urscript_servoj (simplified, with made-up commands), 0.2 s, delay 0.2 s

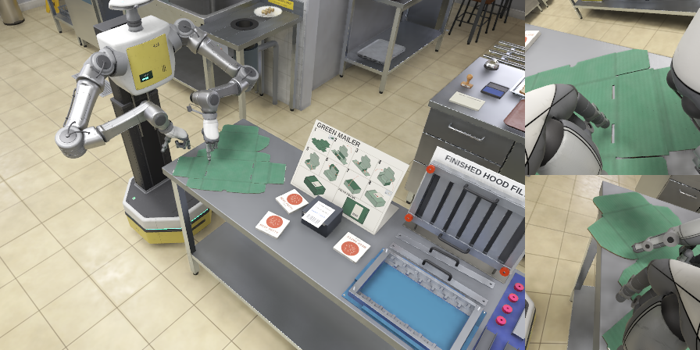R joints 41 59 -53 139 69 -73 19, 432 -145 56, -22 -14 -96, 41 88 -23, 73, tips 9 -10 133, 17 112 134, 6 47 81, -11 43 71. L joints 55 29 -64 117 46 -83 63, 532 -46 49, -27 -1 -96, -84 48 23, 73, tips 9 10 133, 17 -111 135, 6 -47 80, -11 -44 71. Torso joints 745. Base. Camera 1723 -945 1245, -50 54 -68, 73 68 -1
right: servoj([0.7239, 1.0306, -0.9305, 2.4235, 1.1960, -1.2689, 0.3377])
right: rq_move(75)
right: set_thumb([0.009, -0.010, 0.133])
right: set_index([0.017, 0.112, 0.134])
right: set_middle([0.006, 0.047, 0.081])
right: set_ring([-0.011, 0.043, 0.071])
left: servoj([0.9656, 0.5059, -1.1202, 2.0342, 0.8101, -1.4571, 1.0997])
left: rq_move(77)
left: set_thumb([0.009, 0.010, 0.133])
left: set_index([0.017, -0.111, 0.135])
left: set_middle([0.006, -0.047, 0.080])
left: set_ring([-0.011, -0.044, 0.071])
set_torso([0.745])
set_base([0.000, 0.000, 0.0000])

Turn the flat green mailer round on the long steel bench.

right: servoj([0.6934, 1.0268, -0.9438, 2.4021, 1.1627, -1.2427, 0.3090])
right: rq_move(74)
right: set_middle([0.006, 0.047, 0.080])
right: set_ring([-0.011, 0.044, 0.071])
left: servoj([0.9234, 0.4965, -1.1503, 2.0016, 0.7534, -1.4108, 1.0839])
left: rq_move(76)
left: set_index([0.017, -0.112, 0.135])
set_base([0.000, 0.000, -0.0001])
